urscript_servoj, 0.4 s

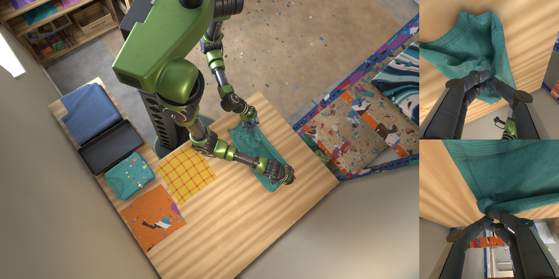R joints 0 9 78 1 -34 -129, 657 -152 61, 38 51 -77, -80 59 0, 0, tips 0 -4 145, 12 7 146, -12 -1 145. L joints -54 -20 114 -57 -68 -85, 379 0 96, 43 -19 -89, 85 42 32, 0, tips 0 5 145, 12 -5 145, -12 -4 148. Torso joints 705. Base. Camera 233 -562 1399, -3 30 -95, 94 33 7
servoj([-0.0025, 0.1656, 1.3600, 0.0146, -0.5895, -2.2526]) # right
rq_move(255) # right
set_thumb([0.000, -0.004, 0.145]) # right
set_index([0.012, 0.007, 0.146]) # right
set_middle([-0.012, -0.001, 0.145]) # right
servoj([-0.9435, -0.3470, 1.9880, -0.9965, -1.1867, -1.4815]) # left
rq_move(255) # left
set_thumb([0.000, 0.005, 0.145]) # left
set_index([0.012, -0.005, 0.145]) # left
set_middle([-0.012, -0.004, 0.148]) # left
set_torso([0.705])
set_base([0.000, 0.000, 0.0000])

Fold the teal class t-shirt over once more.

servoj([0.0392, 0.1365, 1.3512, 0.1223, -0.5215, -2.3307]) # right
set_thumb([0.000, 0.022, 0.129]) # right
set_index([0.012, -0.014, 0.136]) # right
set_middle([-0.012, -0.018, 0.135]) # right
servoj([-1.0625, -0.3711, 1.9039, -1.1591, -1.0847, -1.4171]) # left
set_thumb([0.000, -0.021, 0.129]) # left
set_index([0.012, 0.013, 0.136]) # left
set_middle([-0.012, 0.019, 0.135]) # left
set_base([0.000, 0.000, 0.0002])
